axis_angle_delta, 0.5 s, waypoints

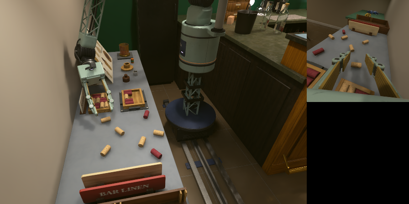R 736 613 74, -21 83 -53, 97 24 0, 60. Base. Camera 640 1371 625, -16 -80 -58, -98 20 -1

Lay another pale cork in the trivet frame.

position: -0.2 0.1 -3.0; rotation: -0.16 -0.10 0.98 0.9
base: 0.0 0.0 0.0
